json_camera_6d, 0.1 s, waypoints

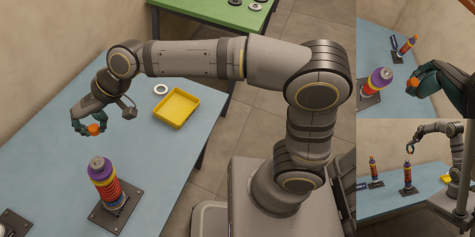R -198 26 598, -3 60 80, -99 11 -12, 18, tips 13 22 104, 20 52 105, 5 52 106. Base. Camera 852, 4 -60 -80
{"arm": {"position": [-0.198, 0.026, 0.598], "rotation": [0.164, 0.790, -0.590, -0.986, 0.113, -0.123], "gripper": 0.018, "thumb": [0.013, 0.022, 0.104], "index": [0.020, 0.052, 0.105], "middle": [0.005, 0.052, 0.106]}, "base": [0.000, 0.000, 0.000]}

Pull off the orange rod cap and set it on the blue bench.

{"arm": {"position": [-0.210, -0.020, 0.640], "rotation": [0.144, 0.792, -0.593, -0.989, 0.096, -0.112], "gripper": 0.003, "thumb": [0.013, 0.036, 0.101], "index": [0.019, 0.047, 0.104], "middle": [0.005, 0.044, 0.103]}, "base": [0.000, 0.000, 0.000]}
